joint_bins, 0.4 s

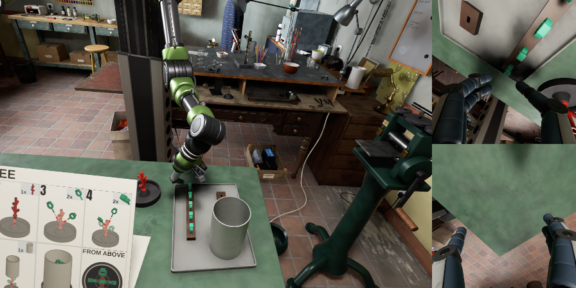R joints 0 65 13 13 -115 20, 700 -197 203, 1 0 -100, 95 -31 1, 126, tips 0 -75 146, 12 74 147, -12 74 147. L joints 35 25 66 29 -99 111, 483 469 79, -39 -6 -92, 69 -68 -25, 39, tips 0 29 145, 12 -28 146, -12 -28 147. Torso joints 783. Base. Camera 1060 661 631, -82 -16 -56, -25 97 9

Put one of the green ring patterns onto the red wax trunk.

128 128 127 128 128 128 255 128 128 128 128 128 128 128 128 128 128 129 126 128 128 127 80 128 128 128 128 128 128 128 128 128 128 128 128 128
